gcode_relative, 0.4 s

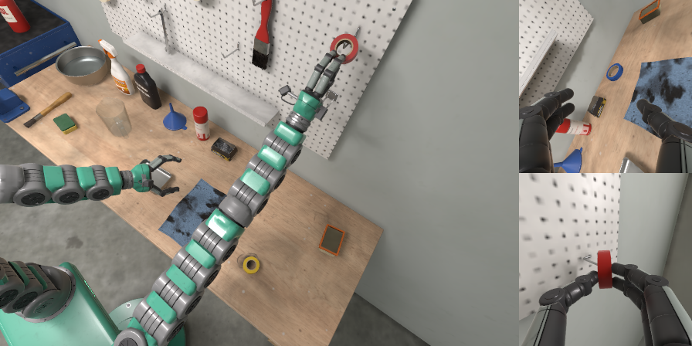R 962 -110 697, 73 8 68, -68 -7 73, 14, tips 0 -16 145, 12 15 146, -12 15 147. L 608 153 248, 86 -28 -43, -52 -47 -72, 89, tips 0 54 145, 12 -53 147, -12 -53 147. Camera 415 -352 1105, 41 31 -85, 70 -71 8

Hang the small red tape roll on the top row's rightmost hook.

T1 G91 G1 X0.9 Y0.2 Z0.2 A0.0 B0.0 C0.0 S0.0
T1 M100 (thumb) 0.0 -8.2 3.4
T1 M100 (index) 0.0 7.7 2.8
T1 M100 (middle) 0.0 7.5 3.2
T2 G91 G1 X0.0 Y0.1 Z0.0 A0.0 B0.0 C0.0 S89.8
